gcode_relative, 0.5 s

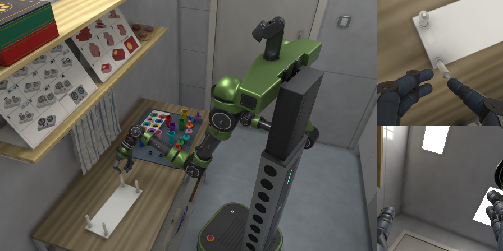R 304 -222 1234, 20 -1 98, -98 1 20, 126, tips 0 -75 146, 12 74 147, -12 74 147. L 546 438 898, 4 19 -98, 19 96 19, 20, tips 0 19 145, 12 -18 147, -12 -18 147. Base. Camera -423 1103 2122, 48 -61 -63, -78 -63 1

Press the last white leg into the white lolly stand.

T2 G91 G1 X-2.3 Y-2.1 Z-21.4
